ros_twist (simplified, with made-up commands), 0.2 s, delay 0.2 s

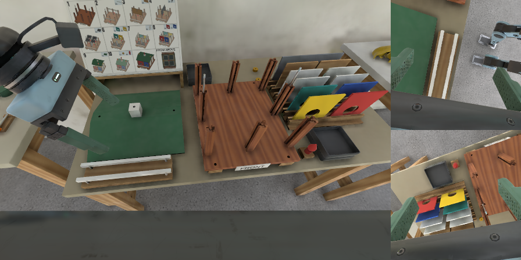R 379 -399 1249, 0 0 -100, 0 100 0, 110. L 378 175 1054, 4 -42 -91, -99 -11 1, 110. Base. Head 0 56. Camera 180 -1 1312, 57 0 -82, 0 -100 0

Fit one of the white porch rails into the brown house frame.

right_twist: {linear: {x: 0.000, y: 0.000, z: 0.000}, angular: {x: 0.00, y: 0.00, z: 0.00}}
right_gripper: {position: 0.110}
left_twist: {linear: {x: -0.029, y: 0.107, z: -0.197}, angular: {x: 0.00, y: 0.00, z: 0.00}}
left_gripper: {position: 0.070}
cmd_vel: {linear: {x: 0.000, y: 0.000}, angular: {z: 0.00}}
head: {pan: 0.00, tilt: 0.00}
